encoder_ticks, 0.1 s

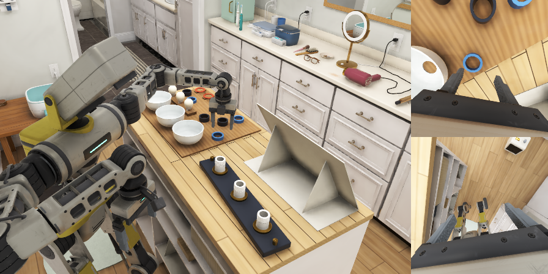R joints 110 46 -86 116 -69 100 -108, 359 -161 211, 0 0 -100, 0 -100 0, 110. L joints 93 106 -91 98 -90 92 -86, 271 573 82, 0 0 -100, 98 21 0, 69. Torso joints 431. Base. Camera 772 -632 881, -36 75 -55, 90 44 0
3296,2577,1074,3372,1260,3189,824,110,3101,3253,1015,3162,1022,3090,1069,69,431,0,0,2048

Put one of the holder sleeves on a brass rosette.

3297,2576,1075,3371,1261,3191,823,110,3091,3263,1008,3055,1019,3072,953,69,431,0,0,2048
